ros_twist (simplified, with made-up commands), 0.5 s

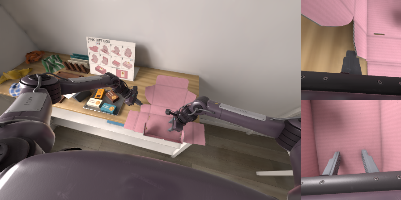R 411 -55 877, 0 31 -95, 100 0 0, 46. L 522 168 892, -1 -64 -77, -100 0 0, 0. Base. Head 12 55. Camera 124 15 1553, 56 12 -82, 21 -98 0

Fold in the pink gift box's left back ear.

right_twist: {linear: {x: -0.001, y: 0.001, z: 0.001}, angular: {x: 0.00, y: 0.00, z: 0.00}}
right_gripper: {position: 0.046}
left_twist: {linear: {x: -0.117, y: -0.061, z: 0.028}, angular: {x: 0.01, y: -0.11, z: 0.05}}
left_gripper: {position: 0.000}
cmd_vel: {linear: {x: 0.000, y: 0.000}, angular: {z: 0.000}}
head: {pan: 0.00, tilt: 0.00}
